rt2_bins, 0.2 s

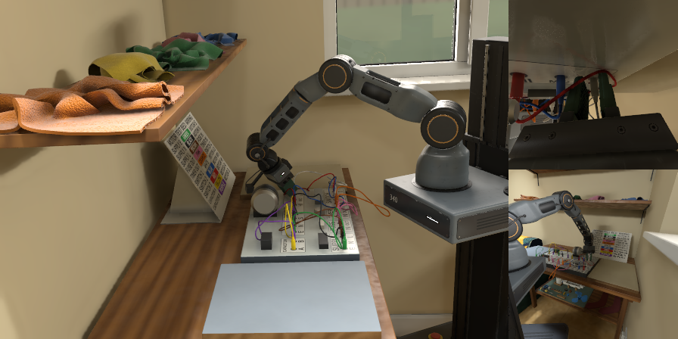R 360 -365 58, -54 -4 -84, 10 -100 -2, 18. Base. Camera 1025 1191 676, -32 -90 -31, -93 35 -6

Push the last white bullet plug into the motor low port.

0 130 128 131 128 128 128 188 128 128 128
